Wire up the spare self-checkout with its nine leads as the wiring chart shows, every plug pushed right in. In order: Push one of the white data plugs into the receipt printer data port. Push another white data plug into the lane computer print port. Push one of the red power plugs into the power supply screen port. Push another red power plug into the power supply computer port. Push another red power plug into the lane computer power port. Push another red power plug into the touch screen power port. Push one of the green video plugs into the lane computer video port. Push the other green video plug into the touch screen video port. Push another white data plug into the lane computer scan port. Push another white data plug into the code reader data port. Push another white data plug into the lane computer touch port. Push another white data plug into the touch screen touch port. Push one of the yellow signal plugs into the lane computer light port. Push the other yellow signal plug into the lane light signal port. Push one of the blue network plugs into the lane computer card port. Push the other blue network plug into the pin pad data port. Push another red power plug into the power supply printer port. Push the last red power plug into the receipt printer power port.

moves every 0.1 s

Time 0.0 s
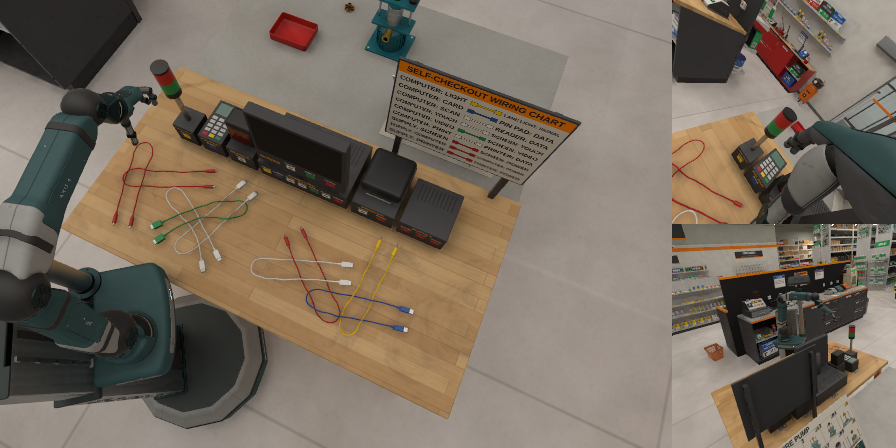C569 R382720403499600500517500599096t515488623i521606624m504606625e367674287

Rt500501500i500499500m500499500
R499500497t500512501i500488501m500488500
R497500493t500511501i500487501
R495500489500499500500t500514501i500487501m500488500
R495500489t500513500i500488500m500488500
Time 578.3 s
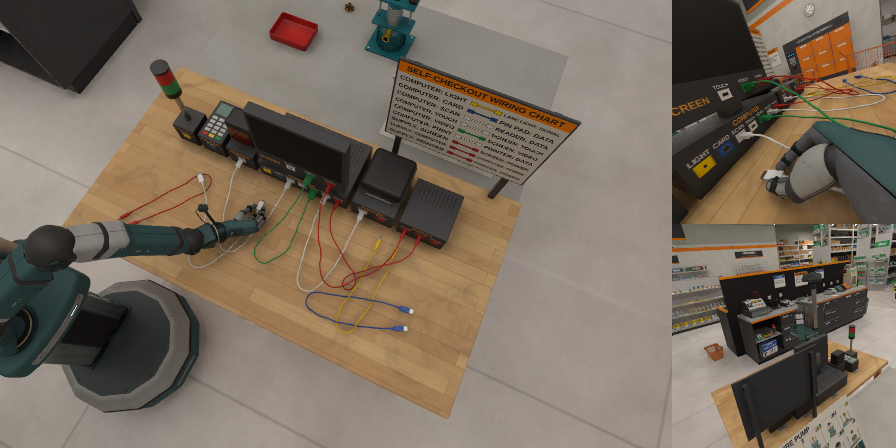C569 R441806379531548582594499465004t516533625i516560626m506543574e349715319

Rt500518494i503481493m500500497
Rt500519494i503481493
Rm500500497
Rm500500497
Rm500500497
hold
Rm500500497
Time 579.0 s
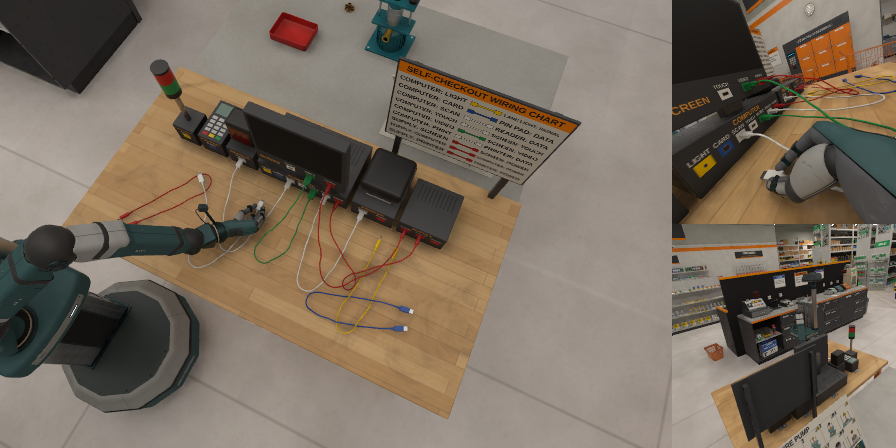C569 R440806379531548582594500465002t517534625i516559626m506544568e349715319

R500497500
R500488500
R506476498500501500500t500516495i502484494m500500497
R518466495500502500500t501511497i502488497
R533467492499503501500t501509497i502490497m500501498
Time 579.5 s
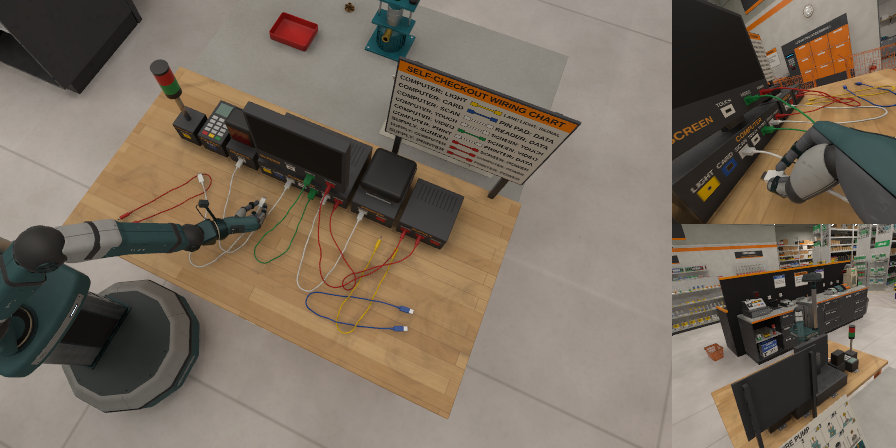C569 R445796378532549581593500463003t515534625i516559626m506544564e347710317

R545475490498504501500m500501499
R547487492499504501500
R544500495499503500500t501512497i502488496
R536508502t501513497i502487496
R527512512500500500500t501515496i502485495
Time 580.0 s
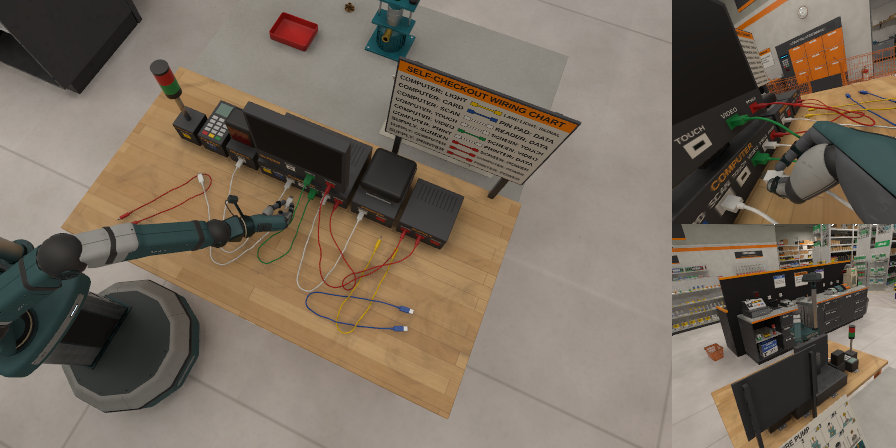C569 R466794377535551579591500459004t515533625i517559626m506545563e354719315

R518511517500499500500t501516495i502484494m500500499
R512510517500498500500t501518494i502482493
R507507512t502519494i503481493
R503504506t501514496i502486495
Rt501510497i501490497
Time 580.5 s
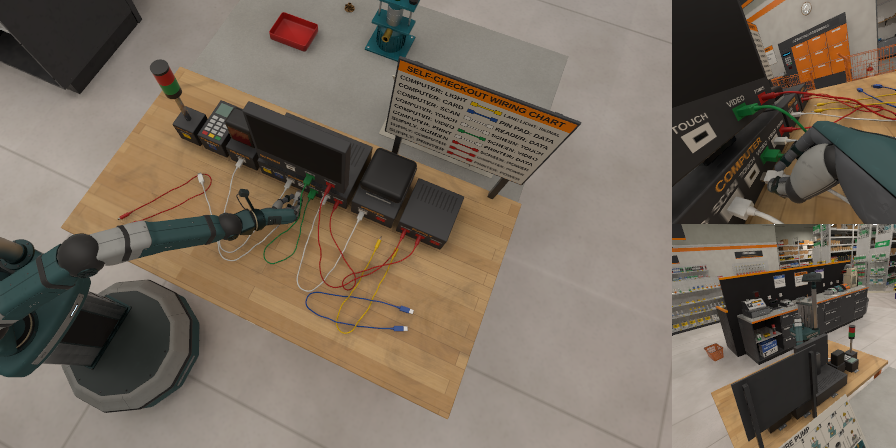C569 R471797384534551579592501461003t514533625i516559626m506545563e357729319

hold
Rm500500501
hold
hold
R501499503502501500500
R501499506504501501500
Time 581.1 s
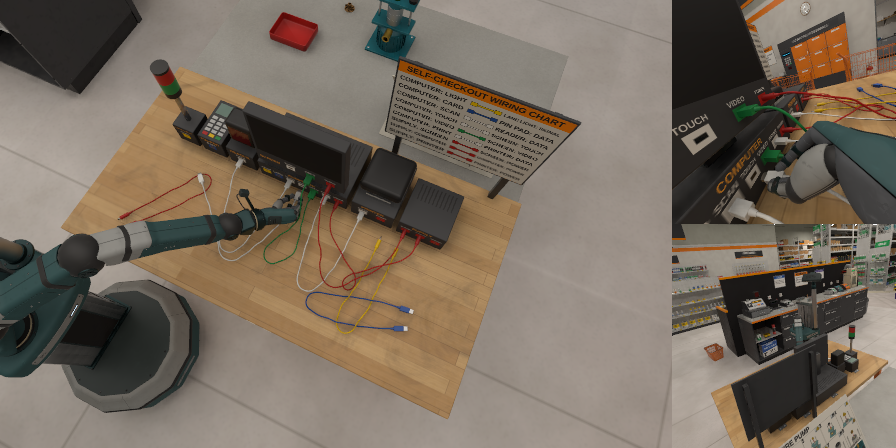C569 R471797384534549580592502460004t514533625i515559626m506545563e357730319

R502499507505502502500
R502499506505502502500
R502499505
hold
R501501502500500500500
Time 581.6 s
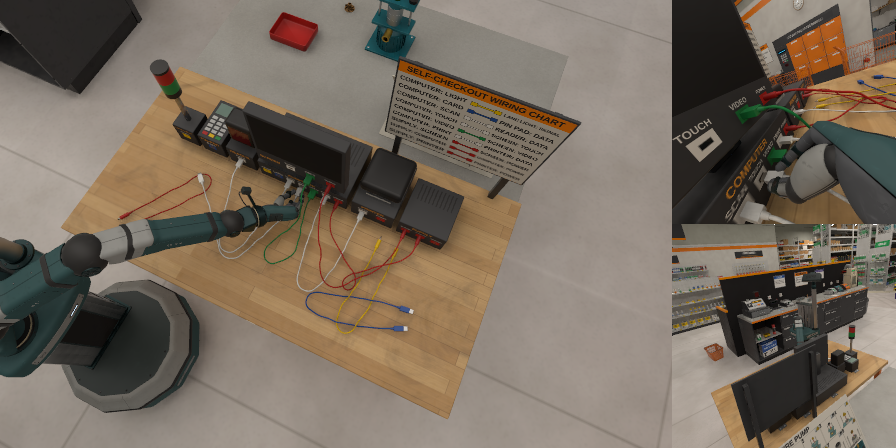C569 R472797387534546582591506459004t514533625i515559626m506545563e358732320

hold
R501501501
R501501501
R502502501
hold
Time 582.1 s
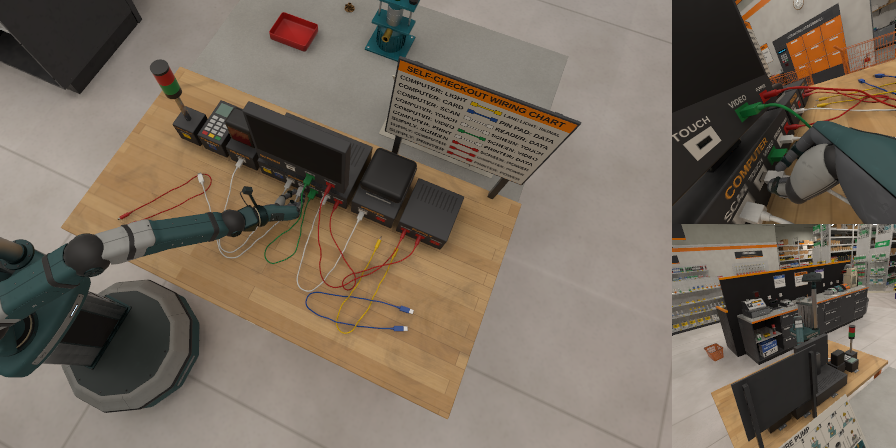C569 R473798388534546582591506459004t514533625i516559626m506545563e358733320

R501501501
R502501501
hold
R501499500t502512497i502488496
Rt503513496i503486495
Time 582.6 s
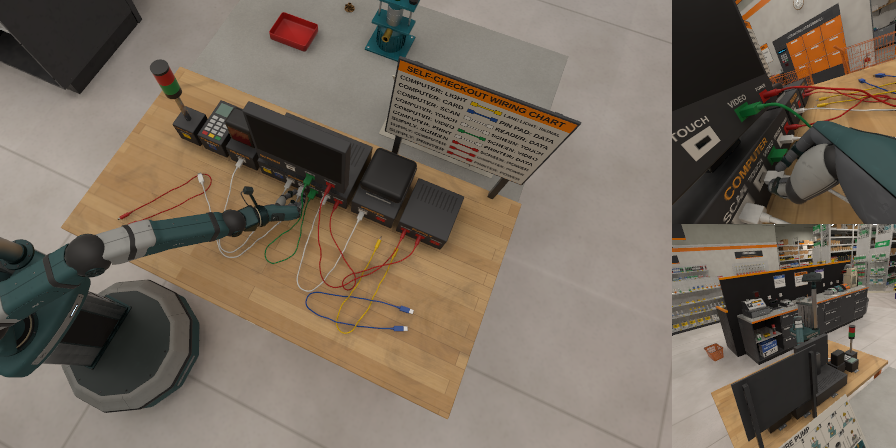C569 R473798388534546582591506459003t513533625i516559626m506545563e358734320

R500499501t503515496i503485495m500500499
R499500502t503516495i503483494
Rt503518494i502482493
R500500502500500500500t503519494i502481493
R501500502
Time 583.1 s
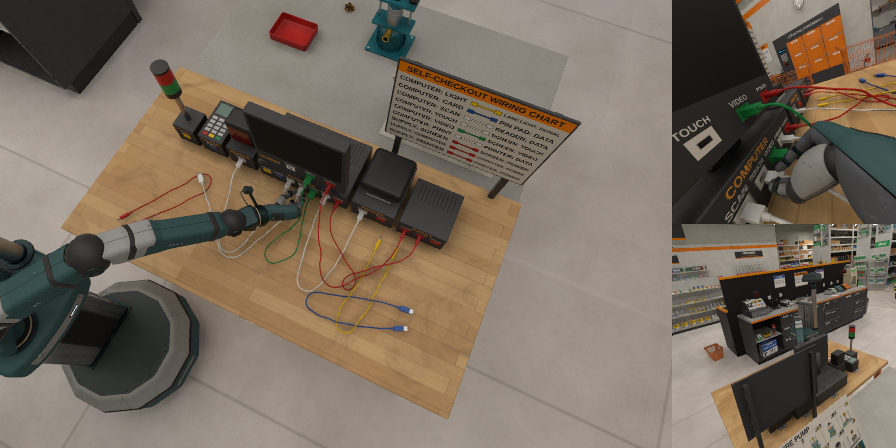C569 R473798388534546582591506459003t513534625i516558626m506545562e358734320

hold
R501501503
hold
hold
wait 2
R500501503
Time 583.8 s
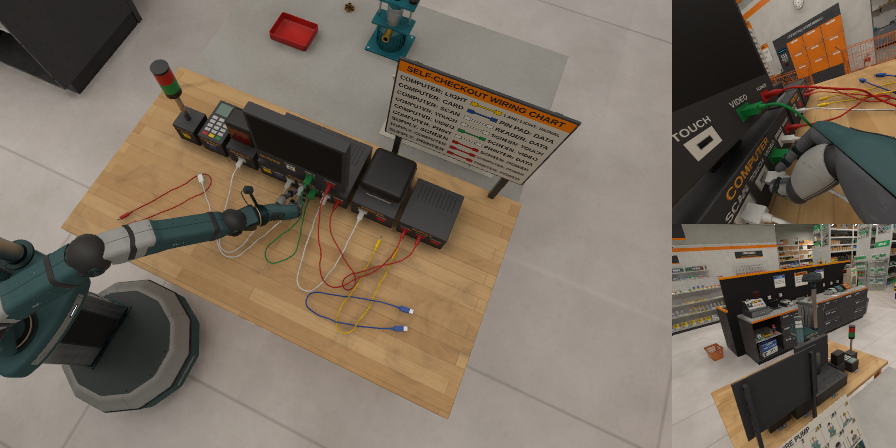C569 R473798388534546582591506459003t512534625i516558626m506545562e358735320

R501501503
hold
R501501504
R500501504
hold
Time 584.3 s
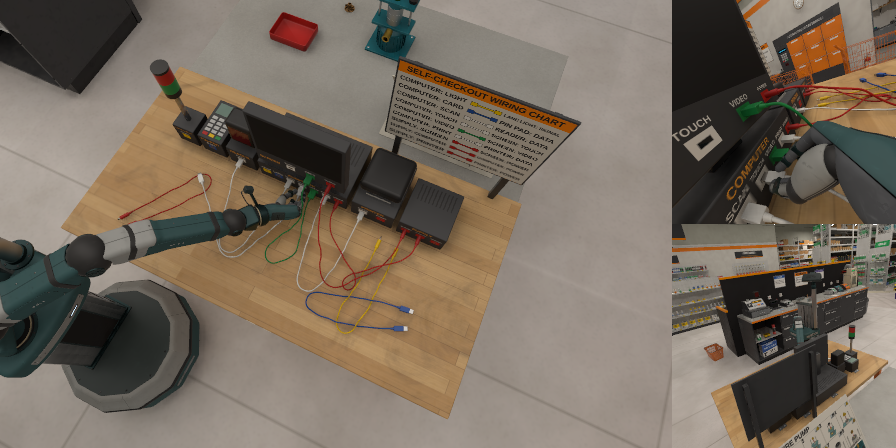C569 R473798388534546582591506459003t512534625i516558626m506545562e358735321

hold
R499501501
R497501498
R496501496
R497500494
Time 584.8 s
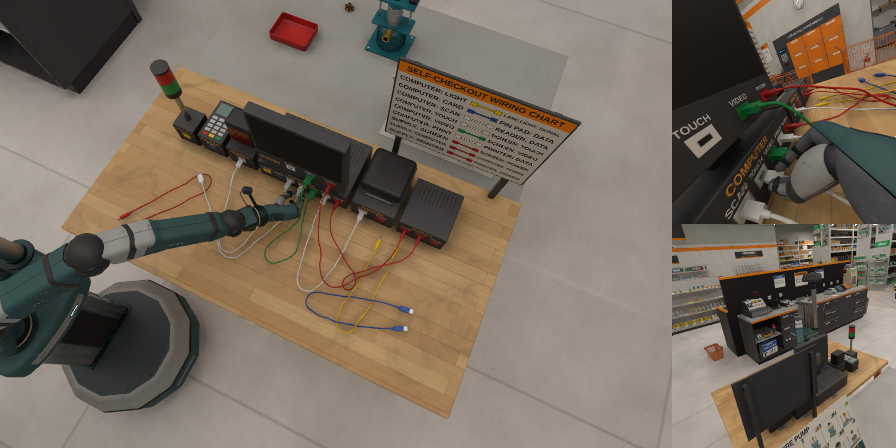C569 R472798388534546582591506459003t513534625i516558626m506545562e358733320

R498500496t503514496i502486495
Rt503510498i502490497
hold
Rt501505499i500496499
Rt500501501i499500501m500499512
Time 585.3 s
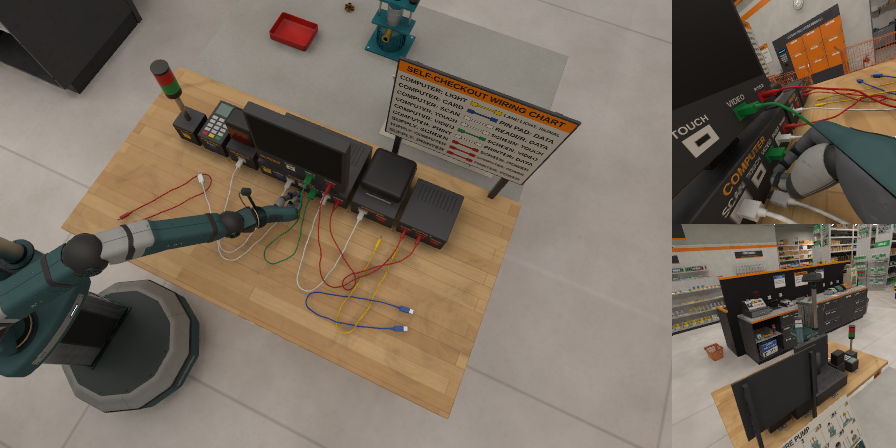C569 R472798387534546582591506459000t515540624i517552624m506545562e358732320

Rt500502501i500499501
R499500499t500503500i500497500
R496498494500501500500t501506500i501495499
R493495488t501506499i501495498
R489491484500501500500t501507499
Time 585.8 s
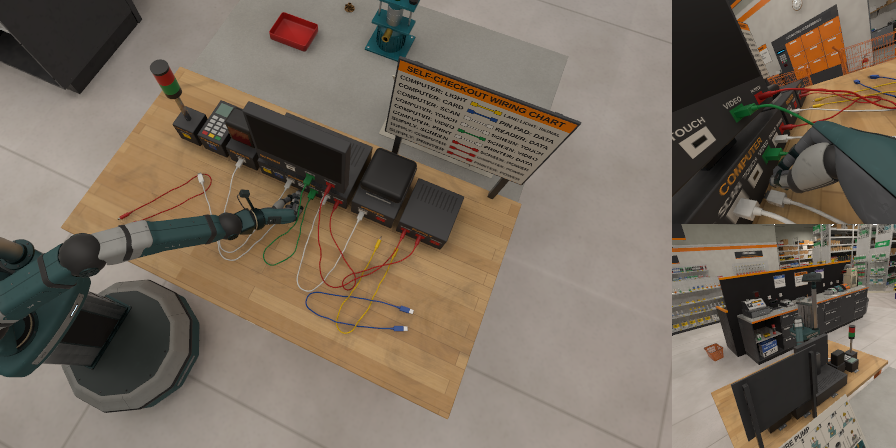C569 R471797384535546582591506458000t514541626i517552626m506544574e357729319

R486491483500501500500t501505498
R482490483500501500500t501509496i501491497m500500498
R478489483500501500500t502513495i502486495m500500497
R473487482t502515494i503484494m500500497
R468487482t502514495m500500497
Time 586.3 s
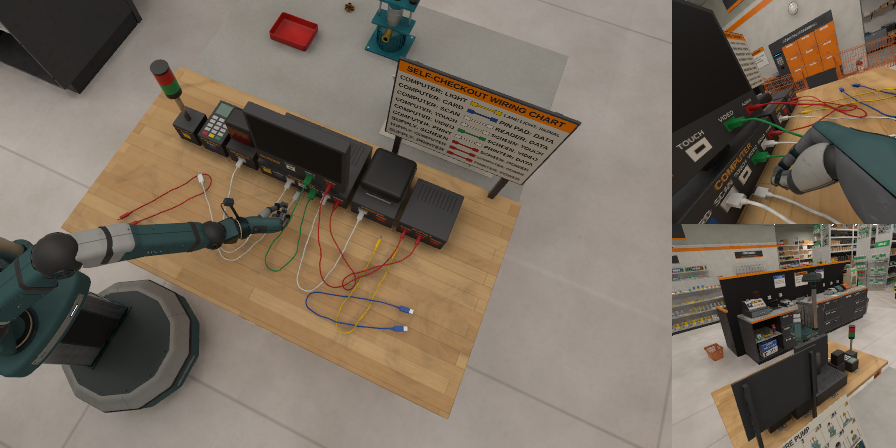C569 R461792375537546581590506456000t514542625i517551626m506544572e352715314

R465486483m500500497
R465486484500500501500m500500497
R466486484m500500497
R468487485t502510496i499490496m500500497
R475490488500500500500t501504499i498497499m500500497
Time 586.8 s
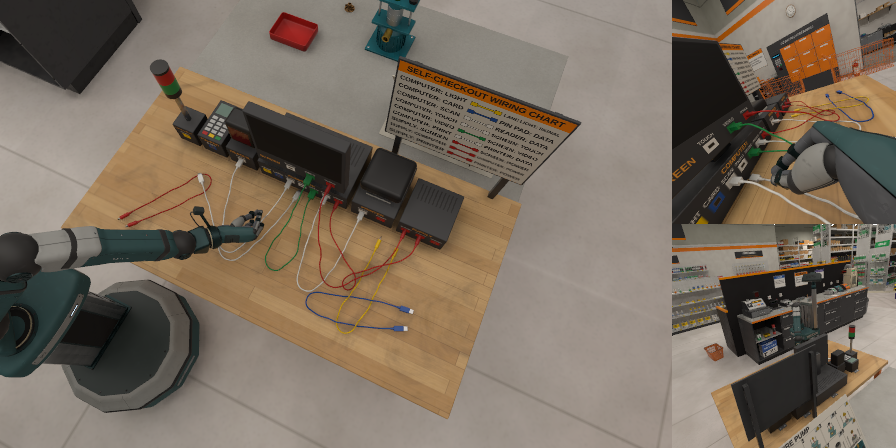C569 R443785366537546581589506456000t514542624i519551626m506544567e341699309

R483493493t501503499m500501498
R491497497t501504498m500501500
Rt500503498i500497499m500500502
Rt501504498m500499503
Ri501497499
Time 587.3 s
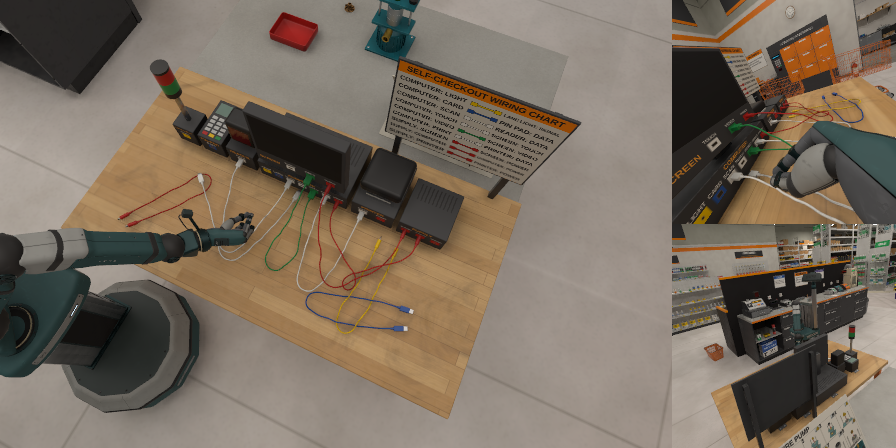C569 R439783363537546581589506456000t514540624i517551625m506544567e338696308

hold
Rt500504498i500499499
Rt501503499i499500500m500500501
Ri500501500m500500502
Ri500501500m500500502
R501501499t501505498i501499499
R503507496499500499500t500501499i500503501m500500501
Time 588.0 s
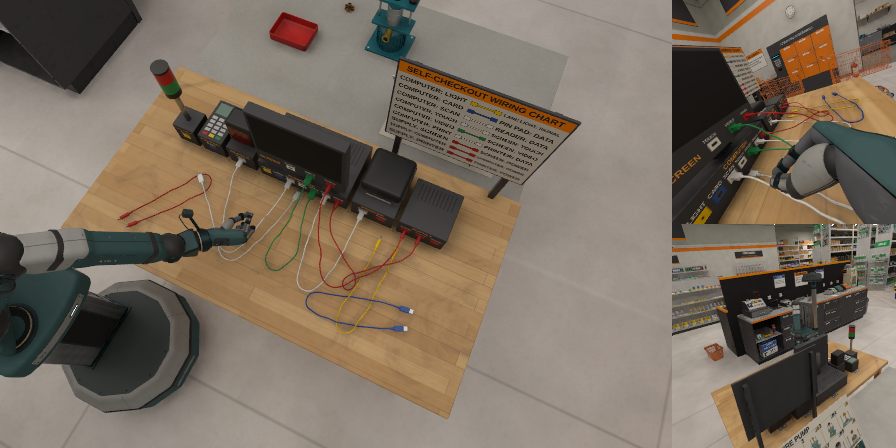C569 R439783363537546581589506456000t514539624i518549625m506544570e338696308

R507515491498501499500t500494499i499511501m500500503
R511524486497502498500t500489500i498517502m500500504
R514529483497502498500i498514500
R512532488497501498500i498508499
R510531494t501498500i499502499
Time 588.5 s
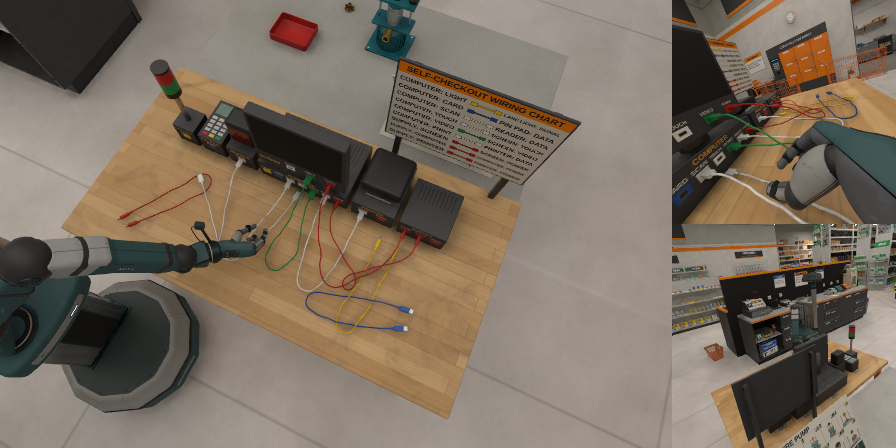C569 R445797357540549578589501454011t514528624i516565626m506544574e346704308

R506525500499500499500
R503520502
R501516502t500501500i499500500
R500514500
R500508499
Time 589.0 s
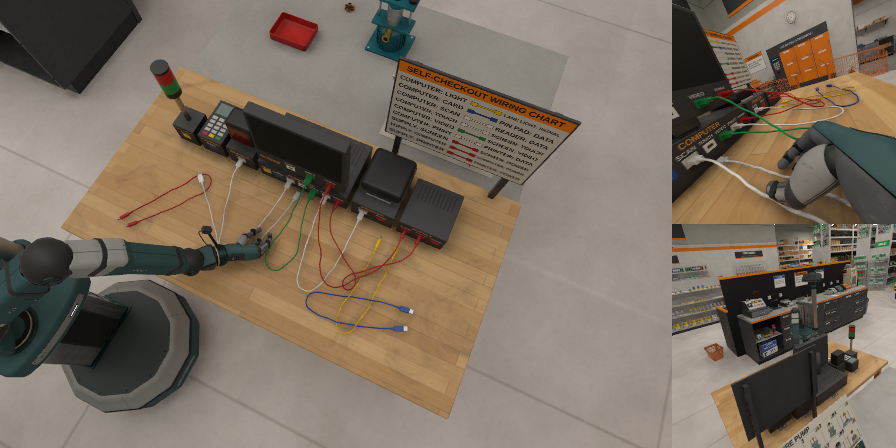C569 R446806358540549578589500454010t515529624i515565626m506544574e351711310

Ri500499500
R500502500500500500500t500502500i501496499
Rt500508498i501491497m500500497
R500502500t501512497i502486496
Rt500511497i501490497m500500497
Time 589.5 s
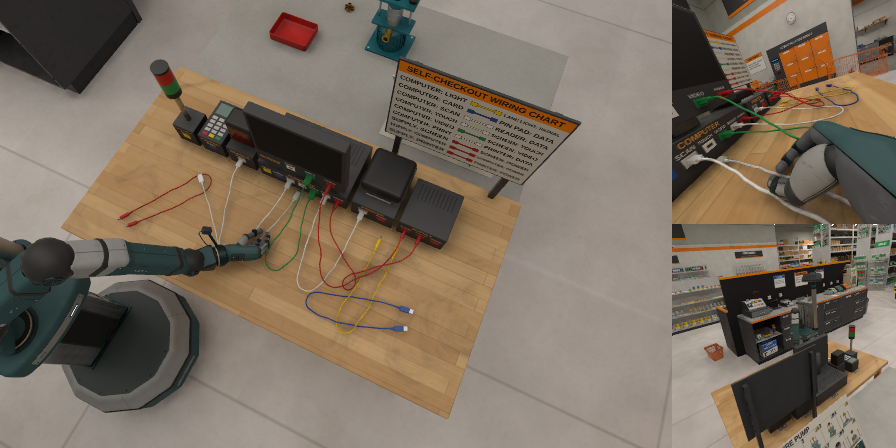C569 R446807358540548578589500454000t517537622i517554623m506544572e351712310

Rm500500497
Rt497490503i498511503m500500502
Rt497487504
Rt498496503i499504503m500500504
Rt499503501i500500501
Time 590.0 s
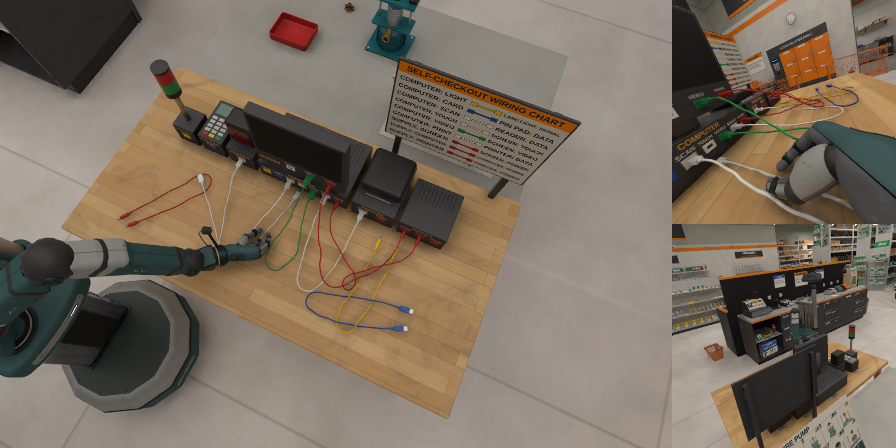C569 R446806358541548578589500454005t517532625i516560625m507544574e351712310

Rt498507500i500497501
Rt498507499i500495500
Rt498506499
Rt499506500i501494500
Ri501494500
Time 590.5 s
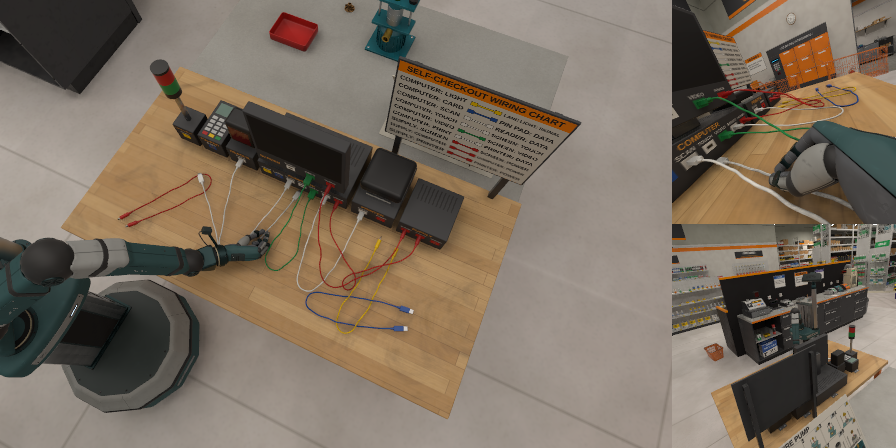C569 R446806358541548578589500454000t517541625i516555626m507544574e351712310

Rt499505500i501494499
Rt498505499i501493498
hold
Rt499511496i502489496m500500498
Rt500518493i503482493m500500497
Rt500521491i503479491
Rt500522492i503479491m500500497
Rm500500497
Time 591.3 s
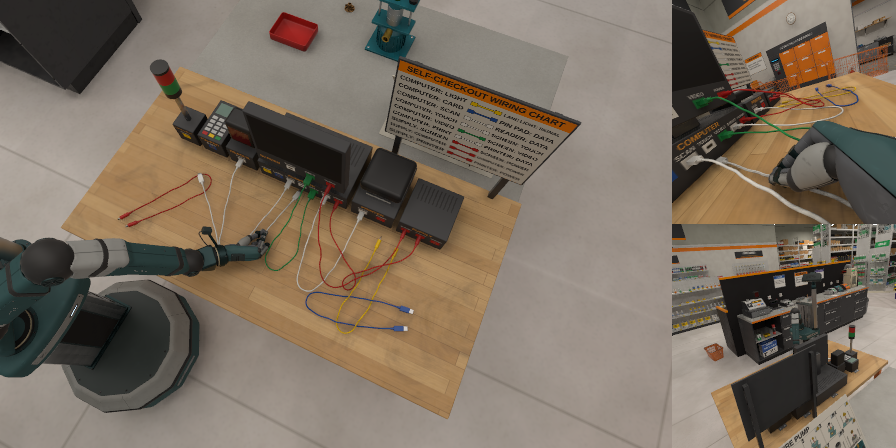C569 R446806358541548578589500454000t517542625i518550625m507544571e351712310

Rm500500497
Rt500522491m500500497
Rm500500497
Rm500500497
Rm500500497
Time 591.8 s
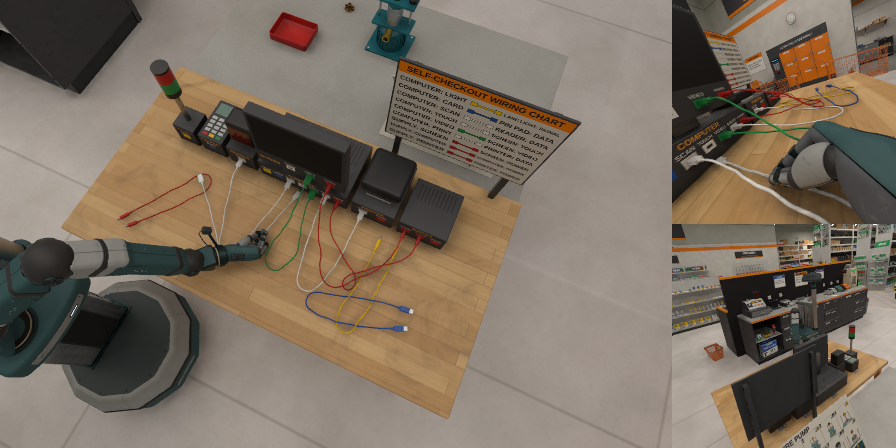C569 R446806358541548578589500454000t517542625i518550625m507544566e351712310

R498501497m500500497
R493501490499501501500
R487501482499502501500m500501498
R483501476499502501500
R481501473499503500500
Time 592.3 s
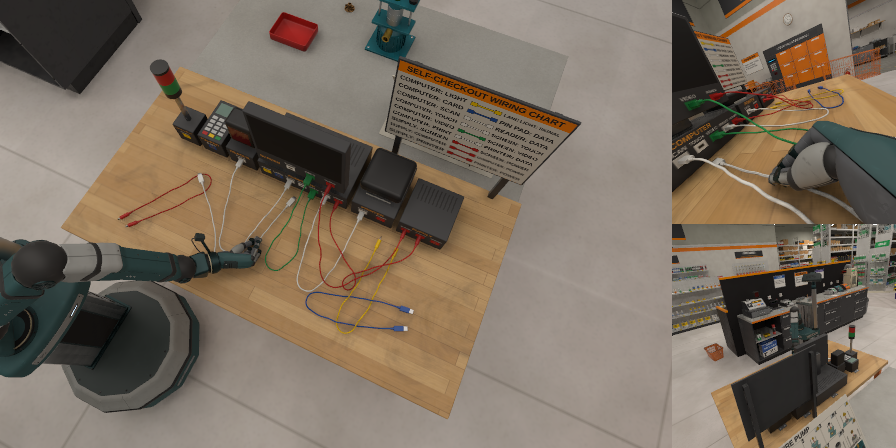C569 R441806350542550576587500451000t517542626i518550625m507545563e350709308

R481501472499503501500
R480501473499503501500
R480501473499503501500
R480500472499503501500
R481501472499503501500
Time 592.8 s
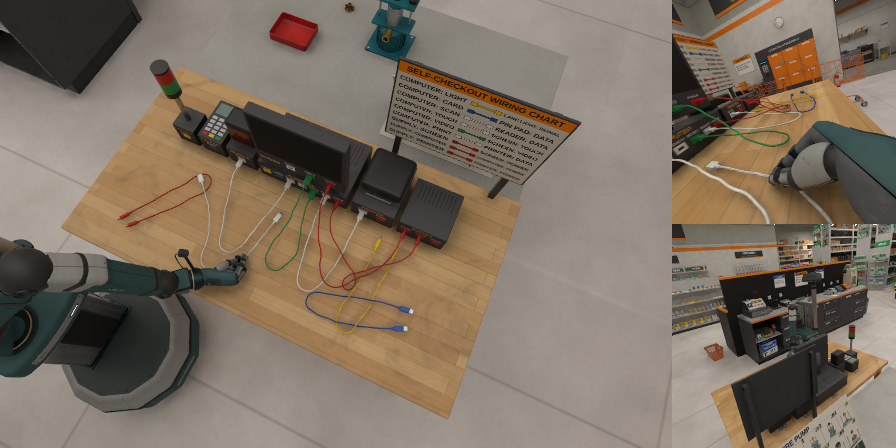C569 R431806336546551573584500446000t517542626i518550625m507545563e347703302

R481501472499504501500
R480501473499504501500
R482500474498503501500
R485500478499503501500
R489501484
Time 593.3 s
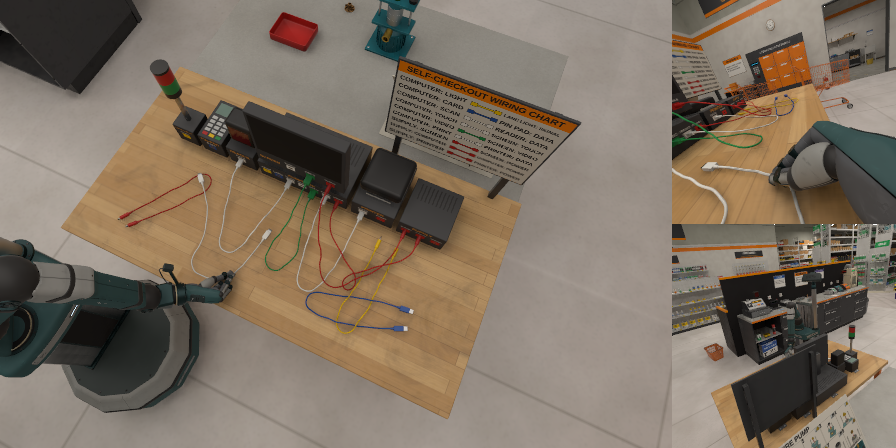C569 R422806324550553569581501441000t517541626i518550625m507545563e344698297

R494501492500501500500t500521492i503481492
Rt500522491i503480490
Ri503480491
hold
Rt500520493i503482492m500500501
Rt499506497i501494497m500499504
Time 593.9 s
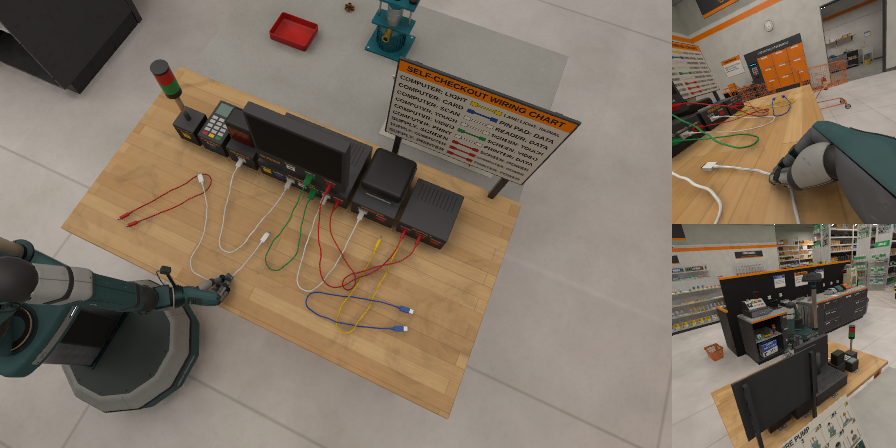C569 R421806323550553569581500441000t517542625i517551626m507545563e344698296

Rt498490499i498510500m500499506
Rt498483499i498517500m500498508
Rt498482499i498518499m500499507
Rt497483499i498515499m500500505
Rt498489499i499510500
